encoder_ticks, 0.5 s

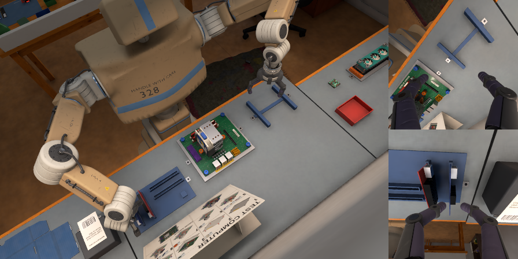R joints 114 28 -140 80 -70 41 -137, 373 -356 889, -35 0 -94, 0 -100 0, 28, tips 0 -22 146, 0 22 147. L joints 139 51 -124 128 -77 25 26, 311 336 991, 0 0 -100, 70 71 0, 101, tips 0 59 146, 0 -59 146. Torso joints 471. Base. Camera 711 -184 1866, -43 19 -88, 55 83 -8
3346,2362,450,2957,1248,2512,486,28,0,-22,146,0,22,147,3625,2629,641,3502,1170,2331,2346,101,0,59,146,0,-59,146,471,0,0,2048

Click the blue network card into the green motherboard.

3312,2360,451,2943,1270,2494,492,28,0,-23,146,0,22,147,3626,2630,641,3502,1170,2331,2346,101,0,59,146,0,-58,146,471,0,0,2048
